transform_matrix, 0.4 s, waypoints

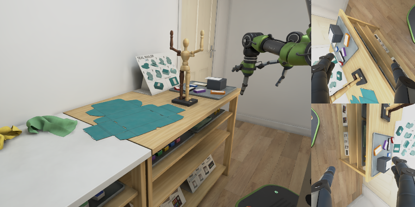R 329 -136 176, 59 31 -74, 65 35 67, 126, tips 0 -75 146, 12 74 147, -12 74 147. L 331 136 175, 60 -31 -74, -65 35 -67, 126, tips 0 75 145, 12 -74 147, -12 -74 147. Base. Camera -404 1105 436, 81 -49 -32, -52 -85 -1
right matrix: -0.468 0.654 0.594 0.329 0.884 0.349 0.312 -0.136 -0.003 0.671 -0.741 0.176; gripper: 0.126; thumb: 0.000 -0.075 0.146; index: 0.012 0.074 0.147; middle: -0.012 0.074 0.147
left matrix: -0.466 -0.655 0.595 0.331 -0.885 0.348 -0.310 0.136 -0.004 -0.671 -0.741 0.175; gripper: 0.126; thumb: 0.000 0.075 0.145; index: 0.012 -0.074 0.147; middle: -0.012 -0.074 0.147
base: 0.000 0.000 0.000

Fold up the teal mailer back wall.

right matrix: -0.467 0.655 0.594 0.329 0.884 0.349 0.311 -0.137 -0.004 0.670 -0.742 0.176
left matrix: -0.466 -0.654 0.595 0.331 -0.885 0.347 -0.312 0.136 -0.003 -0.672 -0.741 0.175
base: 0.013 0.092 0.064
